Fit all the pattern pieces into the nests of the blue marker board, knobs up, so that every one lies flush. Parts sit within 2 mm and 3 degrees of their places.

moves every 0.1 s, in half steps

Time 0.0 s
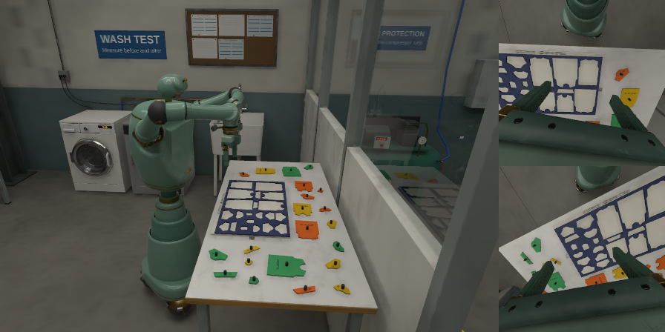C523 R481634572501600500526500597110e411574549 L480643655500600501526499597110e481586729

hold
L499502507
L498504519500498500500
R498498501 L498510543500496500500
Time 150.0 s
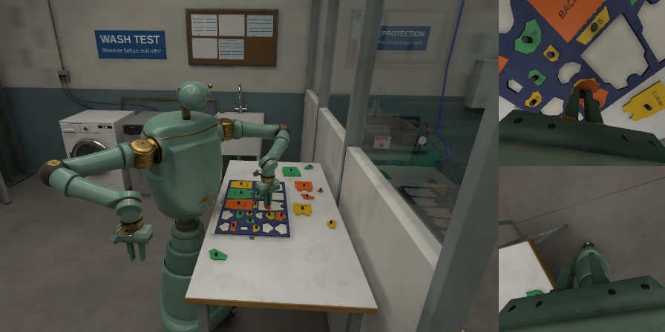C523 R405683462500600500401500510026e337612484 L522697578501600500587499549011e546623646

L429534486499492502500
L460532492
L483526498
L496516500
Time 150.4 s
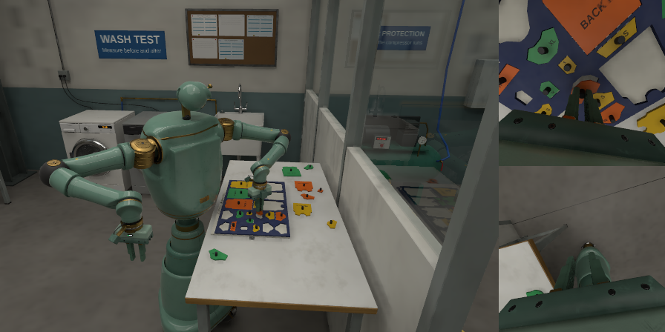C523 R405683462500600500401500510026e337612484 L514704577501600500586500551011e546628639

L499508502
L500504500
L500504500
hold
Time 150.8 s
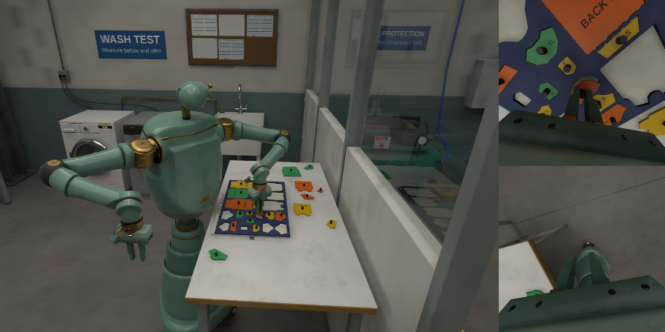C523 R405683462500600500401500510026e337612484 L514705577501600499586500550011e546629639

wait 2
L498502504
L499504506502500501500
L499508506
L499512502
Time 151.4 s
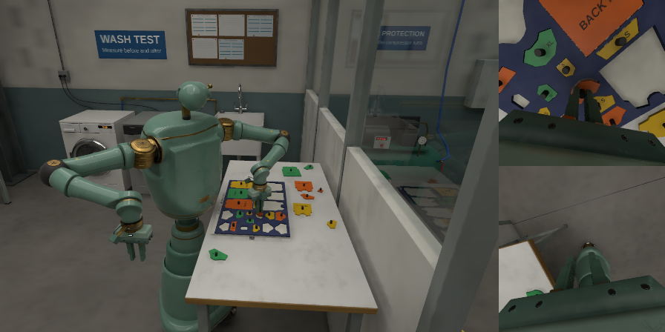C523 R405683462500600500401500510026e337612484 L514706578500600500586500550011e546629640

L499514502
L500514500
L500510500
L500506500
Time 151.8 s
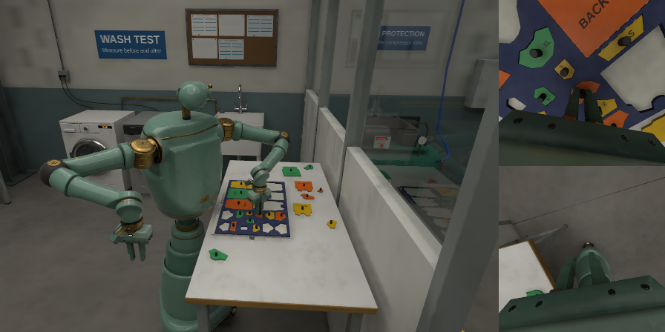C523 R405683462500600500401500510026e337612484 L514709578500600500586500550011e546631639

hold
hold
L499502502500500500515
hold
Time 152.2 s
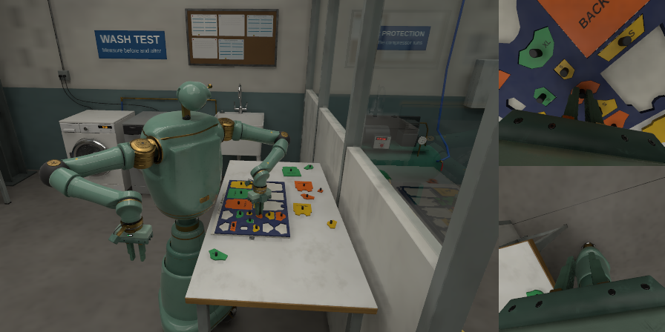C523 R405683462500600500401500510026e337612484 L514709578500600500586500550012e546631639

hold
hold
L500492500
L500478500
L505462504
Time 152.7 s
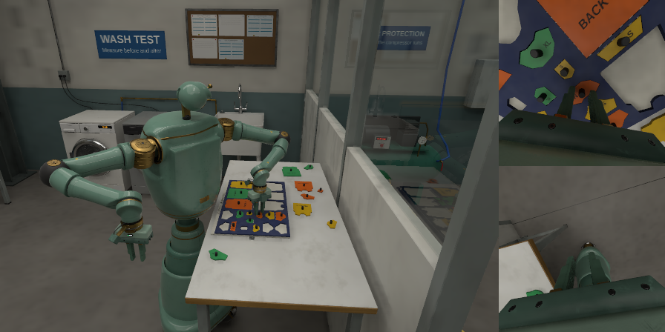C523 R405683462500600500401500510026e337612484 L514707578500600500586500550026e546630640

L513450515
L526450537
L545462562
L561478585
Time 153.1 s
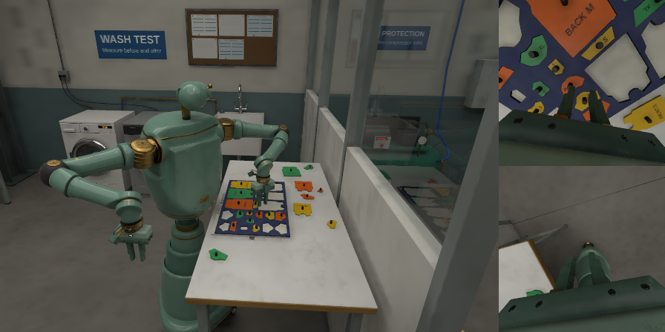C523 R405684462500600500401500510026e337612484 L518699583500600500586500550026e545623651

L570490603
L574498614
L574500618
L570500621
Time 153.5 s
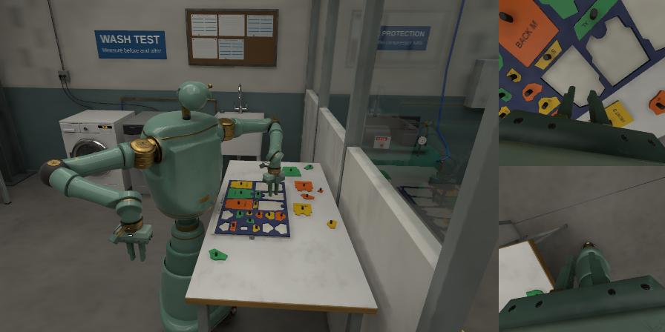C523 R405683462500600500401500510026e337612484 L533697604499600499586501550026e533620678

L568500622503500499500
L564500624
L560500624
L556500627503498499500e435490551
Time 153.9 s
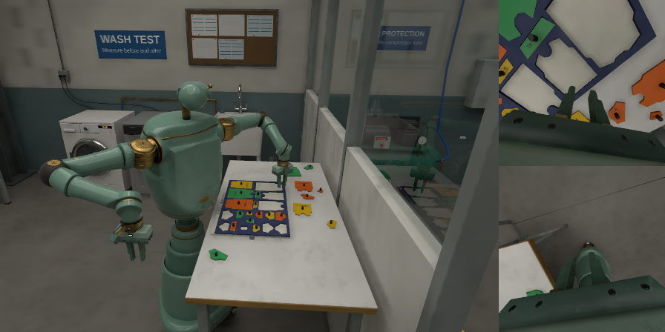C523 R405683462500600500401500510026e337612484 L549697633499600499586501551026e518616694

L553498628e443496539
L550498631e446498534
L546498629e454496527
L541500631e467500517
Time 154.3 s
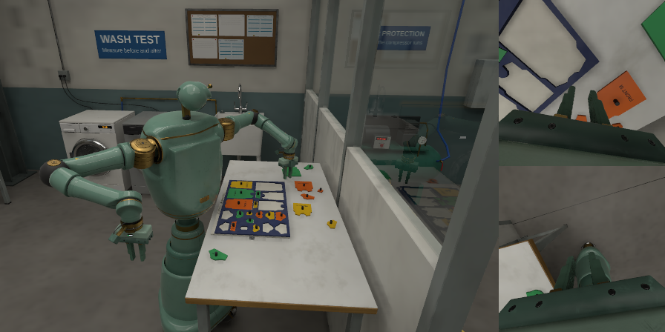C523 R405683462500600500401500510026e337612484 L560697657500600499586501551026e506615702

L539500630e473504514
L536500633
L532500636502500501500
L528500636
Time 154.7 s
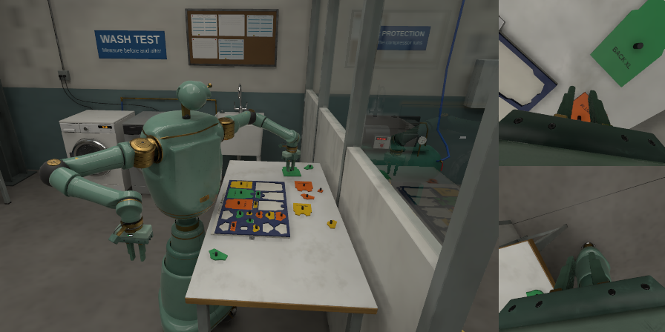C523 R405683462500600500401500510026e337611484 L569697689500600499586501551026e502615704

L525500632e509512495
L520504623e518514491
L515512603e530516488
L511520574
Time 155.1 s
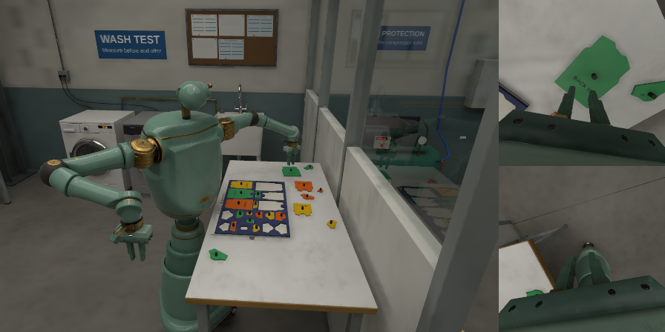C523 R405683462500600500401500510026e337612484 L573698714500600499586501551026e506618702

L508524539
L506522516
L503518504
L500512500
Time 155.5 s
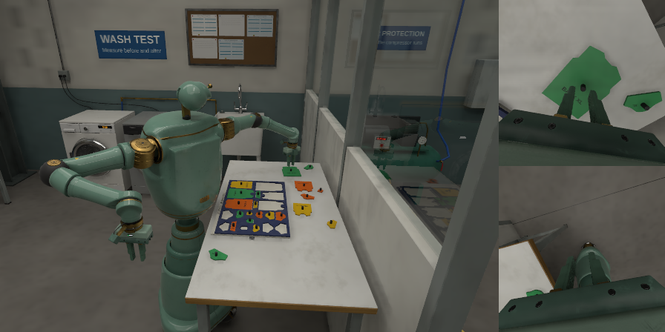C523 R405683462500600500401500510026e337612484 L575702720500600500586500551026e510620699

L500506500
hold
hold
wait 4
L501500498
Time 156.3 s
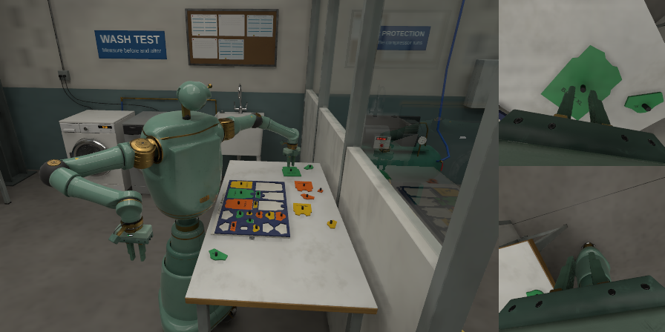C523 R405683462500600500401500510026e337612484 L575703720500600500586499551026e510620699

hold
hold
hold
L504500502
L506504501
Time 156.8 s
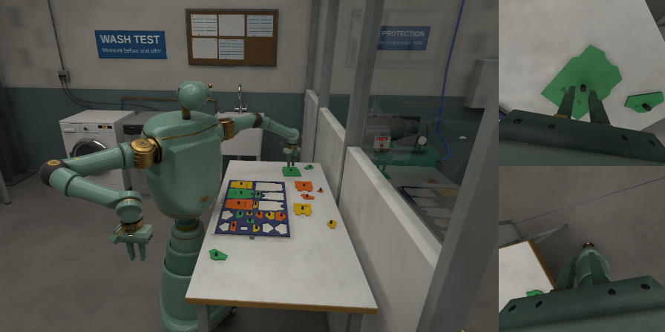C523 R405683462500600500401500510026e337612484 L575704720500600500586499551026e511620699

L505510498
L505514498499500502500
L503522499
L501528498
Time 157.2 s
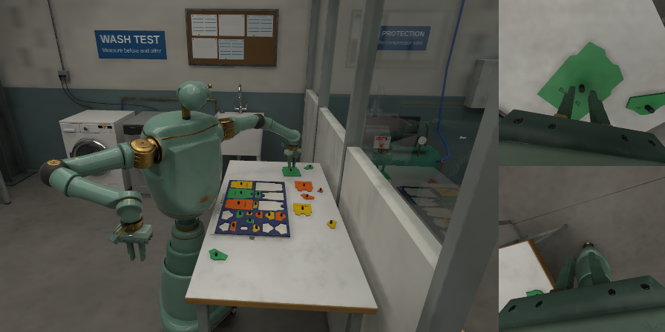C523 R405683462500600500401500510026e337612484 L576707719500600500586500551026e515620696

L498524499
L499516502
hold
L500502500e506494496
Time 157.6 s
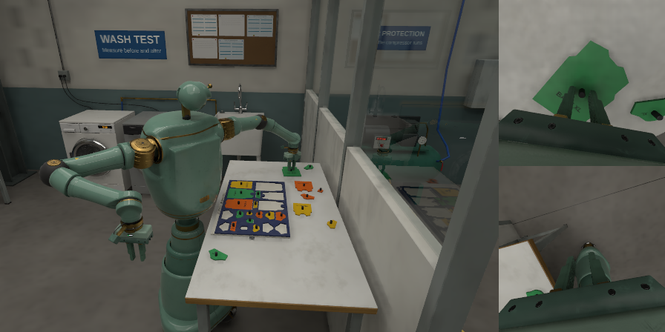C523 R405683462500600500401500510026e337612484 L576710719500600500586500551026e518621694

hold
hold
hold
L500500500500500500474
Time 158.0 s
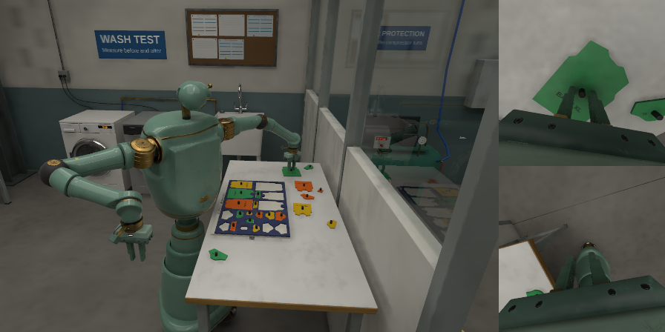C523 R405683462500600500401500510026e337612484 L576711719500600500586500551026e518620694

hold
hold
hold
L500496500
L500484500
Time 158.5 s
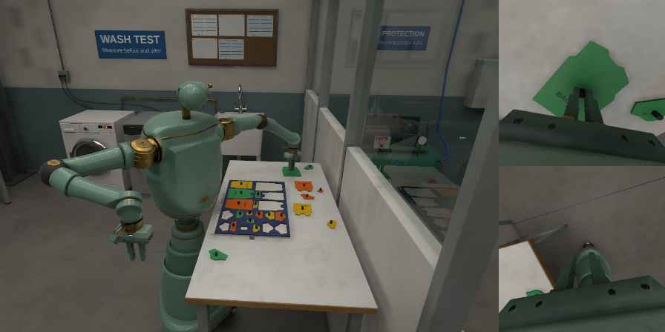C523 R405683462500600500401500510026e337612484 L576711719500600500586500551011e518620694

L498470499
L493456492500508500500
L485444480500520500500
L471444455500542500500
